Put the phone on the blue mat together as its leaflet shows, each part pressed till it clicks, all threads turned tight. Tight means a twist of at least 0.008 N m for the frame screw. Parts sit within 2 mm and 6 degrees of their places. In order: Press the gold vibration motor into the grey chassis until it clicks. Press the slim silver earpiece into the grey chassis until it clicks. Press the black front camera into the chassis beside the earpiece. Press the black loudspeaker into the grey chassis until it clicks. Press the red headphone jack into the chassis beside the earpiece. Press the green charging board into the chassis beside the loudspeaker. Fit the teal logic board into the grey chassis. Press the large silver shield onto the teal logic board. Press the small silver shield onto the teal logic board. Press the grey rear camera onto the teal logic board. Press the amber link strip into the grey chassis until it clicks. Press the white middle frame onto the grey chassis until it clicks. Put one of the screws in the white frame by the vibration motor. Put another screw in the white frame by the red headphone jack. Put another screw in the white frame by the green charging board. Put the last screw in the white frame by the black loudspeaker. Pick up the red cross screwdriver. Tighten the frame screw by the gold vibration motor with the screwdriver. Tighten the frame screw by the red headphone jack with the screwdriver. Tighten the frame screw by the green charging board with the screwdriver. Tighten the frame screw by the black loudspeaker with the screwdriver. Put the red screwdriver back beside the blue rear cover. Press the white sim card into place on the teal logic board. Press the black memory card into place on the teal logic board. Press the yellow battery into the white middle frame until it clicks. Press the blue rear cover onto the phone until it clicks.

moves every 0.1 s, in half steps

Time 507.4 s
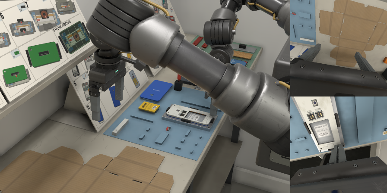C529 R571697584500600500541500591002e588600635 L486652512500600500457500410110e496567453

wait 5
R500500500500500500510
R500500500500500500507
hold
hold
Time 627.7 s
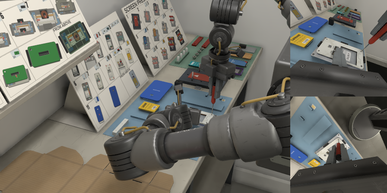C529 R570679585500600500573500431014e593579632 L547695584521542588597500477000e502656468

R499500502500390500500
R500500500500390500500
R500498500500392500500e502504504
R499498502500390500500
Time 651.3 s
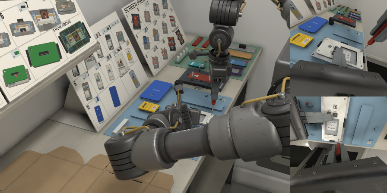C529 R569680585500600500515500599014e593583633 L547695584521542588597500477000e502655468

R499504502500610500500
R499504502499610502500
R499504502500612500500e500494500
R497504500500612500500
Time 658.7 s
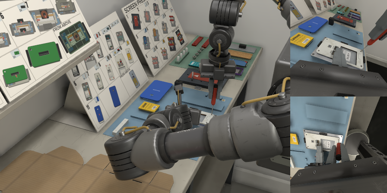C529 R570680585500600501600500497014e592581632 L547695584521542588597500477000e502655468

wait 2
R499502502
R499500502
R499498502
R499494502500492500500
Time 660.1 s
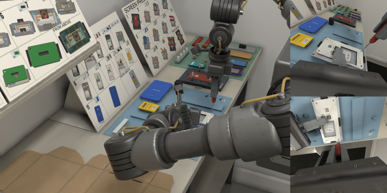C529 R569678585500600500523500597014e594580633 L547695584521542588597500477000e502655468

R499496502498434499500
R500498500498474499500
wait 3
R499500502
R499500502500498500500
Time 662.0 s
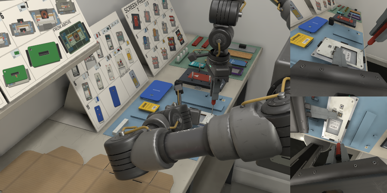C529 R569680585500600500486500599014e593583633 L547695584521542588597500477000e502655468

hold
R500500500
hold
hold
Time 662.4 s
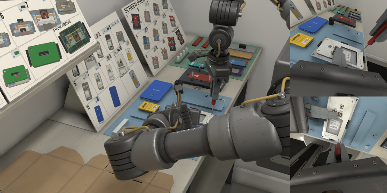C529 R569680585500600500486500599014e593583633 L547695584521542588597500477000e502655468

R500500503
hold
R499502502
hold
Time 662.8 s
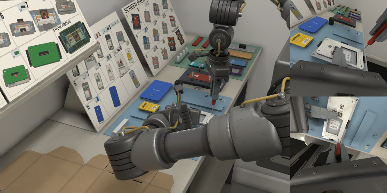C529 R569680585500600500486500599014e593584634 L547695584521542588597500477000e502655468

R497500500
R497502500
R499502502500502500500
R500504500499512502500
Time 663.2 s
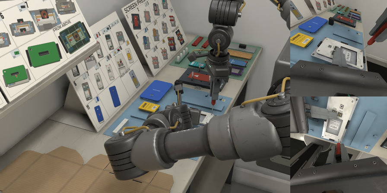C529 R569680585501600500487500599014e593584633 L547695584521542588597500477000e502655468

R500504500499526502500e501496498
R500506500500526500500
R499506502500516500500
hold
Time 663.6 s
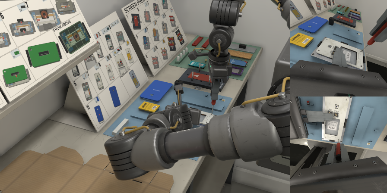C529 R569680585500600500501500600014e593583633 L547695584521542588597500477000e502655468

hold
hold
hold
R499502502
R499500502
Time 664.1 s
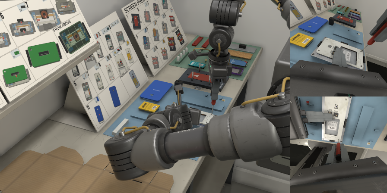C529 R569680585500600500502500600014e593583633 L547695584521542588597500477000e502655468

R499496502
R499494502
R500486500
R500484500
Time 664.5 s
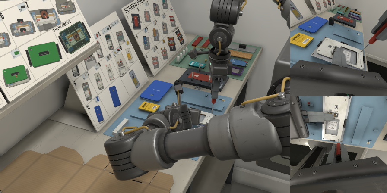C529 R569678585500600500502500600014e594582633 L547695584521542588597500477000e502655468

R499488502
hold
hold
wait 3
R500502500500498500500
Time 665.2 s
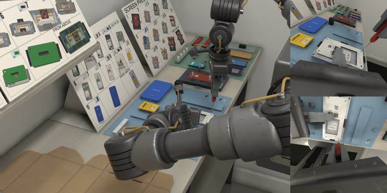C529 R569678585500600500502500600014e594580633 L547695584521542588597500477000e502655468

R500508500500488500500
R500514500500482500500
R499514502500486500500
R499510502
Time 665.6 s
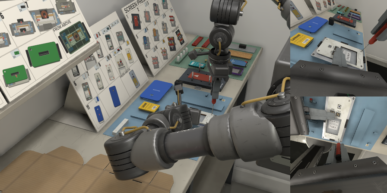C529 R570680585500600500493500600014e593582633 L547695584521542588597500477000e502655468

R497506500
R500504500
hold
hold
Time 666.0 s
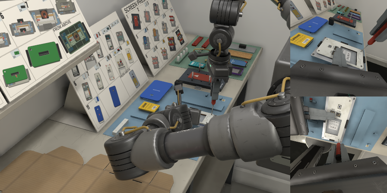C529 R570680585499600500493500600014e593583633 L547695584521542588597500477000e502655468

R500502500498500499500
hold
R499502502
hold
hold
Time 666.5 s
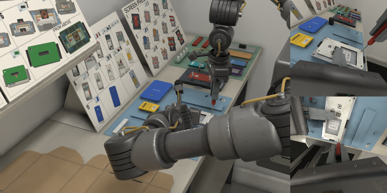C529 R570680585500600500492500600014e593583634 L547695584521542588597500477000e502655468

hold
R497502500
hold
R498502499
hold
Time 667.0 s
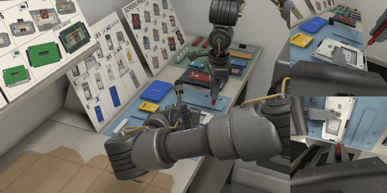C529 R569680585500600500493500600014e593583633 L547695584521542588597500477000e502655468

R500502500
R500504500500506500500
R499504502500518500500
R499506502498528499500
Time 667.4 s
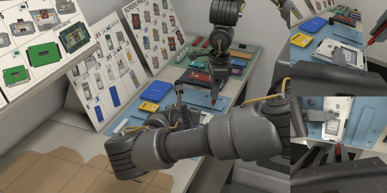C529 R569680585500600500501500600014e592583633 L547695584521542588597500477000e502655468

R499506502497522500500
R500506500499510502500
hold
hold
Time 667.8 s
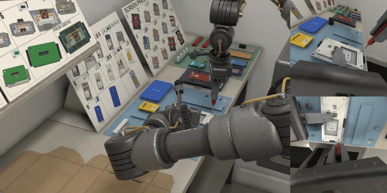C529 R569680585499600500507500600014e593583633 L547695584521542588597500477000e502655468

hold
R499506502498502499500
R499504502498500499500
R499504502498496499500
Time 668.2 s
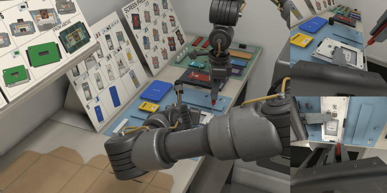C529 R569680585500600500506500600014e593583633 L547695584521542588597500477000e502655468

R500502500500494500500
R500500500500492500500
R500498500500492500500
R499496502
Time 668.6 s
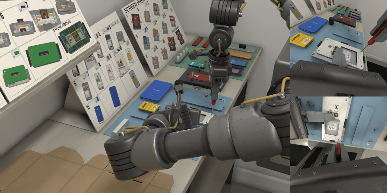C529 R569680585500600500501500600014e593583633 L547695584521542588597500477000e502655468

R499494502
R499492502
R500492500
hold
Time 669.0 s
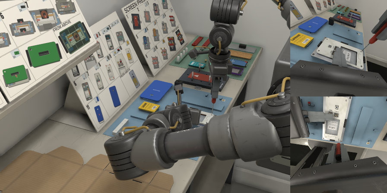C529 R569679585500600500501500600014e594582633 L547695584521542588597500477000e502655468

hold
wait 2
R498496499500488500500
R495490493500472500500e495488493
R491490485500446500500e486488489
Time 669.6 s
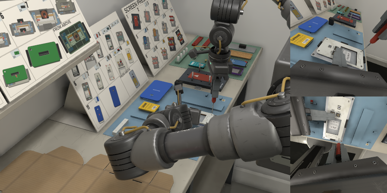C529 R569678584500600500492500600014e593581633 L547695584521542588597500477000e502655468

R488494477500422500500e474492481
R486498470498406499500e468494479
R486500470498402499500
R486500470500402500500
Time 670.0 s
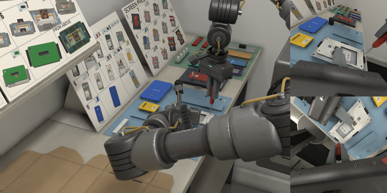C529 R567677578500600500436500577014e587580629 L547695584521542588597500477000e502655468

R487498471500404500500
R488498474499412502500
R489500478500426500500e477496484
R491500485500446500500
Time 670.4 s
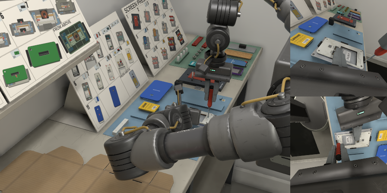C529 R564676573500600500403500525014e581580625 L547695584521542588597500477000e502655468

R495500491500466500500
R498500496498484499500
hold
R499500502
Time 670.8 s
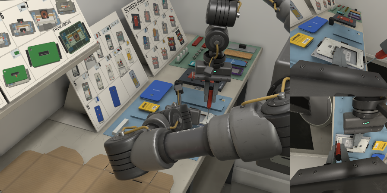C529 R564676572501600500400501509014e580580624 L547695584521542588597500477000e502655468

hold
hold
hold
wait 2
R497512500500502500500
